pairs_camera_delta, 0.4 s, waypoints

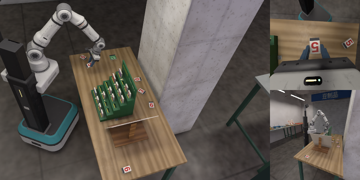R -374 -223 2031, -45 65 61, -44 -76 48, 37. Base. Camera 1572, 11 -63 -77

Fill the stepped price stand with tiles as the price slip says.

position x=+79 y=+29 z=-102 rotation rx=+10.6 ry=+16.4 rz=-9.7 grip=-36 | base forward=+0 left=+0 turn_left=+0.0
